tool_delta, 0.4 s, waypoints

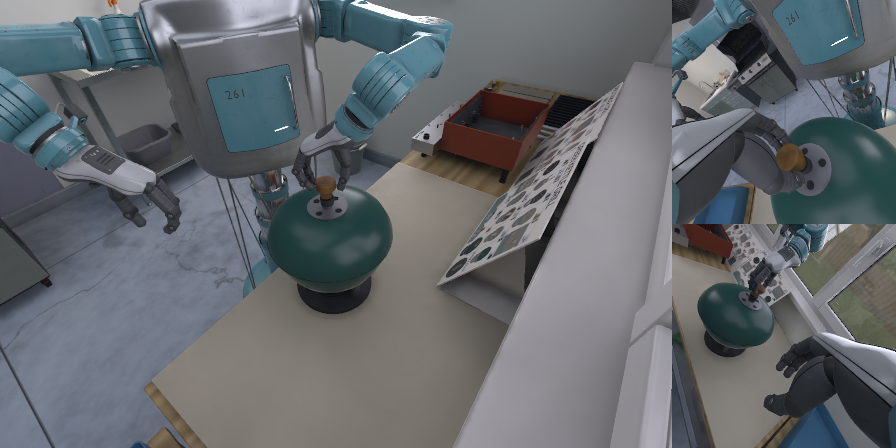R -308 350 395, 0 100 1, 99 0 -17, 39, tips 15 20 125, 24 73 125, 6 74 125. L -39 387 528, 1 100 0, 97 -1 -22, 42, tips 16 -19 124, 24 -76 125, 7 -76 125. Base. Camera 1492, -4 68 73, 100 5 0

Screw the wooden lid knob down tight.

R501500500500500500499t500501500i500500500m500500500 L503499499501500402506t500503500i500498500m500498500 B500500500
